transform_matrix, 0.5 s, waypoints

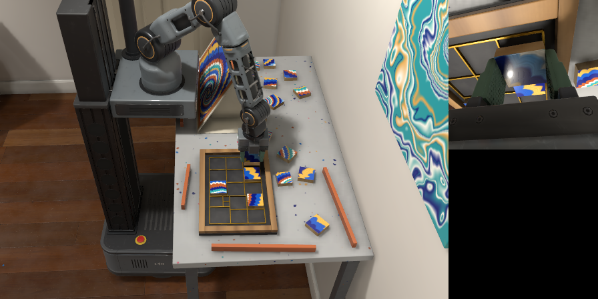R 368 -245 872, 0 1 -100, 100 3 0, 51. Base. Camera 262 -1329 2007, 1 70 -71, 100 0 1
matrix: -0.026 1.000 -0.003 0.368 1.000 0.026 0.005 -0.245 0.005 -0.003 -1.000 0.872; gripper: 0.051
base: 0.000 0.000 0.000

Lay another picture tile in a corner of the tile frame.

matrix: -0.026 1.000 -0.003 0.368 1.000 0.026 0.005 -0.244 0.006 -0.003 -1.000 0.852; gripper: 0.045
